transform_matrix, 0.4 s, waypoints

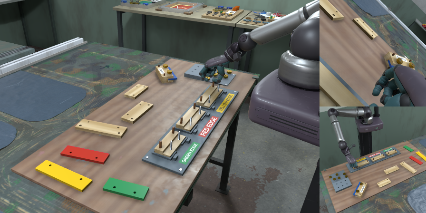R 482 -254 48, 8 3 -100, 91 39 9, 5, tips 17 33 102, 18 64 108, 6 43 74, -10 40 66, -22 39 59. Base. Camera -96 808 602, 55 -67 -50, -77 -64 1
matrix: -0.395 0.915 0.083 0.482 0.919 0.394 0.035 -0.254 -0.001 0.090 -0.996 0.048; gripper: 0.005; thumb: 0.017 0.033 0.102; index: 0.018 0.064 0.108; middle: 0.006 0.043 0.074; ring: -0.010 0.040 0.066; little: -0.022 0.039 0.059
base: 0.000 0.000 0.000

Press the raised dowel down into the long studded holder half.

matrix: -0.396 0.915 0.084 0.482 0.918 0.394 0.036 -0.255 0.000 0.091 -0.996 0.053; gripper: 0.010; thumb: 0.018 0.028 0.109; index: 0.018 0.063 0.108; little: -0.021 0.039 0.059
